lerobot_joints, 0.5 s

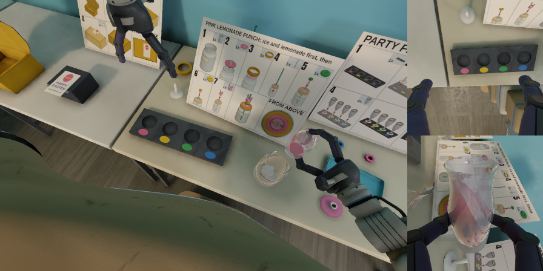R joints 40 59 -105 122 43 -9 67, 388 -158 141, 75 64 -18, 41 -24 88, 49, tips 0 -38 145, 0 27 146. L joints 136 37 -125 111 -72 30 -112, 370 293 269, 0 0 -100, 0 -100 0, 126, tips 0 75 146, 0 -74 147. Torso joints 491. Base. Camera 82 23 581, 44 17 -88, 37 -93 0
{"right_j1.pos": 39.9, "right_j2.pos": 59.5, "right_j3.pos": -104.6, "right_j4.pos": 121.5, "right_j5.pos": 43.0, "right_j6.pos": -9.1, "right_j7.pos": 67.5, "right_grip.pos": 39, "right_thumb_x.pos": 0.0, "right_thumb_y.pos": -38.2, "right_thumb_z.pos": 145.4, "right_index_x.pos": 0.0, "right_index_y.pos": 27.5, "right_index_z.pos": 145.5, "left_j1.pos": 135.6, "left_j2.pos": 36.7, "left_j3.pos": -124.9, "left_j4.pos": 111.0, "left_j5.pos": -72.2, "left_j6.pos": 29.9, "left_j7.pos": -111.7, "left_grip.pos": 100, "left_thumb_x.pos": 0.0, "left_thumb_y.pos": 74.6, "left_thumb_z.pos": 146.0, "left_index_x.pos": 0.0, "left_index_y.pos": -74.0, "left_index_z.pos": 146.6, "t1.pos": 490.8, "forward.pos": 0.0, "left.pos": 0.0, "turn_left.pos": 0.0}

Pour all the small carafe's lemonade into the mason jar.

{"right_j1.pos": 37.4, "right_j2.pos": 58.0, "right_j3.pos": -104.4, "right_j4.pos": 121.2, "right_j5.pos": 47.5, "right_j6.pos": -7.2, "right_j7.pos": 56.7, "right_grip.pos": 27, "right_thumb_x.pos": 0.0, "right_thumb_y.pos": -5.3, "right_thumb_z.pos": 135.4, "right_index_x.pos": 0.0, "right_index_y.pos": -15.8, "right_index_z.pos": 125.0, "left_j1.pos": 135.6, "left_j2.pos": 36.7, "left_j3.pos": -124.9, "left_j4.pos": 111.0, "left_j5.pos": -72.2, "left_j6.pos": 29.8, "left_j7.pos": -111.7, "left_grip.pos": 100, "left_thumb_x.pos": 0.0, "left_thumb_y.pos": 74.6, "left_thumb_z.pos": 146.0, "left_index_x.pos": 0.0, "left_index_y.pos": -74.0, "left_index_z.pos": 146.6, "t1.pos": 490.8, "forward.pos": 0.0, "left.pos": 0.1, "turn_left.pos": 0.0}
